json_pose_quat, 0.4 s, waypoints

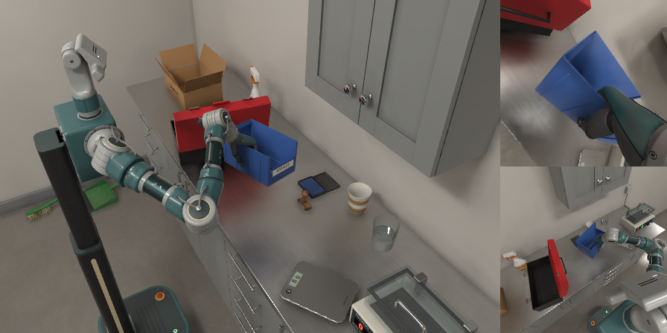R 483 -223 1195, -5 -25 -97, 95 29 -13, 0, tips 16 42 122, 20 55 124, 3 54 125, -12 54 121, -28 53 109. Camera -52 -1338 2180, 35 69 -63, 88 -47 -4
{"arm": {"position": [0.483, -0.223, 1.195], "rotation": [0.052, 0.583, 0.802, -0.116], "gripper": 0.000, "thumb": [0.016, 0.042, 0.122], "index": [0.020, 0.055, 0.124], "middle": [0.003, 0.054, 0.125], "ring": [-0.012, 0.054, 0.121], "little": [-0.028, 0.053, 0.109]}}

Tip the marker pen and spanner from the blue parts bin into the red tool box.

{"arm": {"position": [0.497, -0.189, 1.267], "rotation": [0.062, 0.404, 0.904, -0.129], "thumb": [0.019, 0.068, 0.108], "index": [0.020, 0.044, 0.119], "middle": [0.005, 0.043, 0.119], "ring": [-0.012, 0.053, 0.121]}}
